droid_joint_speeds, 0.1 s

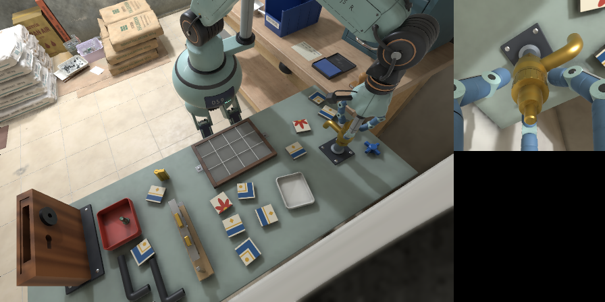R joints -22 33 71 -4 68 -100, 538 214 127, -1 -1 -100, -54 84 0, 45, tips 0 -31 146, 26 15 146, -26 15 146. Torso joints 256. Base. Camera 757 -217 642, -51 15 -85, 41 91 -9

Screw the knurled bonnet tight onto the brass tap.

[0.00, 0.00, 0.00, 0.00, 0.00, 0.00, 0.73, 0.000, 0.020, -0.010, -0.033, -0.021, -0.015, 0.033, -0.017, -0.015, 0.000, 0.000, 0.000, 0.00]
